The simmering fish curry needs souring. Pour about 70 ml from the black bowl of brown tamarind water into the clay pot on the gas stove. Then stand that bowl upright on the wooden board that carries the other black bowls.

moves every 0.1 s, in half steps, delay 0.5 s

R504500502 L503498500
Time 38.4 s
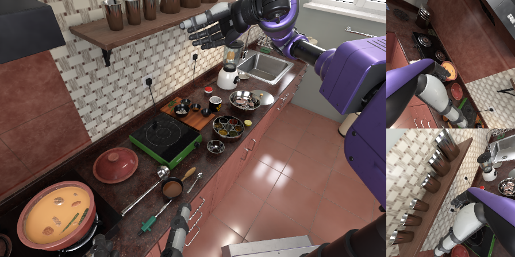C544 R502570473406534499515543589168t526481716i537682718m507683719r478684713l451681680e629596517 L480611292488527596589460522168t526518716i537318718m507317719r478316713l451319680e588646153

hold
Ri502500500m501500500r500482502l500496502
Ri503500500m502500500r501428488l503461511
Ri504500500m503500500r503398448l510407492
Rm503500500r504418408l513397443
Rr503466423l508439421
Rr501495462l502486442
Rl500501479
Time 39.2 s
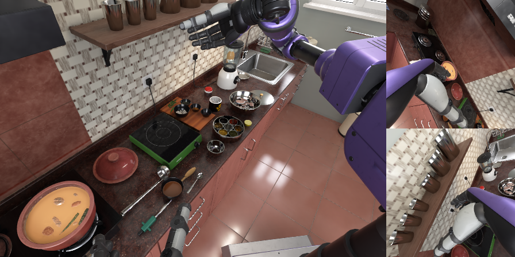C544 R502570473406534499515544589168t526482716i538682718m508683719r478669714l451676682e629596517 L480611292489527596589460522168t526518716i537318718m507317719r478316713l451319680e588646153

Rr501500497l502500496
Rl501500497
Re500454506
hold
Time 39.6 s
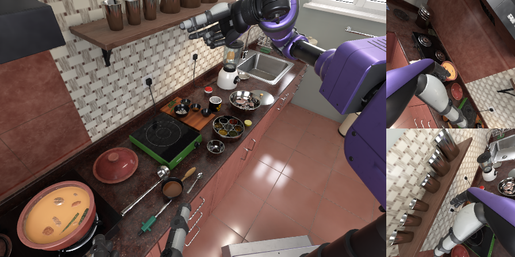C544 R502570473406534499515544589168t526481716i541682718m511683719r482570621l463566619e629596517 L480611292489527596589460522168t526518716i537318718m507317719r478316713l451319680e588646153

Rl500501498e500448506
hold
Re500448506
Rl501501499
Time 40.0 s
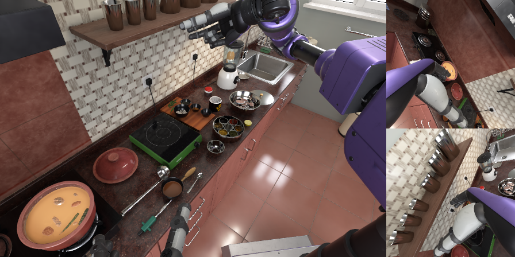C544 R502570473406534499515544589168t526481716i541682718m511683719r483570616l463567607e630595517 L480611292489527596589460522168t526518716i537318718m507317719r478316713l451319680e588646153

Re496450504
hold
Re491454502
hold
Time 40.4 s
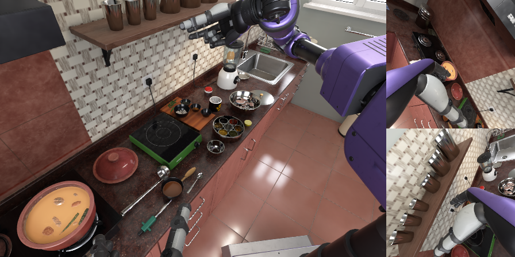C544 R502570473406534499515544589168t526481716i541682718m511683719r483570616l462568605e631594518 L480611292489527596589460522168t526518716i537318718m507317719r478316713l451319680e588646153

Re491456502
hold
Re491456502
hold
